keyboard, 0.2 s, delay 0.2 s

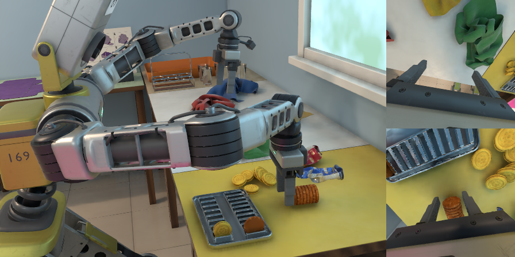R 180 483 824, 0 100 0, -7 0 100, 54. L 80 333 1282, -14 99 -3, 21 0 -98, 110. Base. Camera 514, -3 35 94, 100 7 0

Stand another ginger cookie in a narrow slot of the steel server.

R> a1 r7 x15
